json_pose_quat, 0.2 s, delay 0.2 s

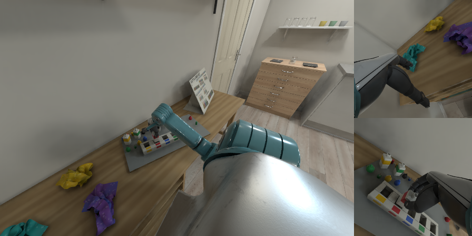R 459 -424 890, 0 0 -100, 87 -50 0, 25, tips 15 26 124, 24 66 125, 6 67 125. L 374 179 914, -6 0 -100, -100 0 6, 96, tips 15 12 123, 21 -106 124, 4 -106 125. Base. Head -60 38. Camera 113 -75 1370, 39 -68 -61, -87 -50 0
{"right": {"position": [0.459, -0.424, 0.890], "rotation": [0.001, -0.866, -0.500, 0.001], "gripper": 0.025, "thumb": [0.015, 0.026, 0.124], "index": [0.024, 0.066, 0.125], "middle": [0.006, 0.067, 0.125]}, "left": {"position": [0.374, 0.179, 0.914], "rotation": [0.022, 0.707, -0.707, -0.022], "gripper": 0.096, "thumb": [0.015, 0.012, 0.123], "index": [0.021, -0.106, 0.124], "middle": [0.004, -0.106, 0.125]}, "base": [0.000, 0.000, 0.000], "head": [-1.048, 0.662]}

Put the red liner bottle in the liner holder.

{"right": {"position": [0.459, -0.425, 0.883], "rotation": [-0.003, -0.873, -0.488, 0.005], "gripper": 0.010, "thumb": [0.016, 0.037, 0.121], "index": [0.023, 0.061, 0.124], "middle": [0.006, 0.061, 0.123]}}
